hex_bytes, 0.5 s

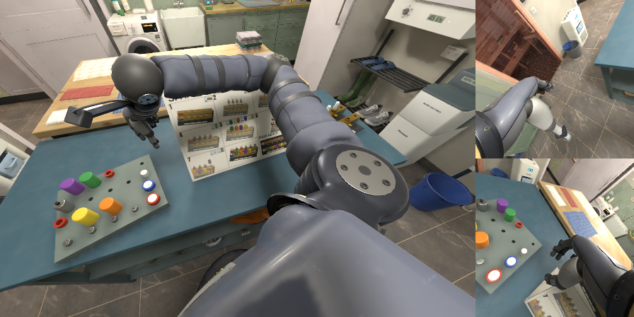R -248 322 315, 0 100 -1, -75 0 66, 39, tips 15 20 125, 24 74 125, 6 73 125, -10 41 66, -21 39 59. L -568 281 -298, 0 100 0, 96 0 -27, 96, tips 15 12 123, 21 -106 124, 4 -106 125, -12 -107 122, -28 -104 102. Base. Head -45 52. Camera 521, 0 79 61, 100 0 0

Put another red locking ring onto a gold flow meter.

BF9C0FA367FB7F89E298C800800800800800800800800800800800800800800800800800800800800800000800800800800800800800800800800800800800800800800800800800800
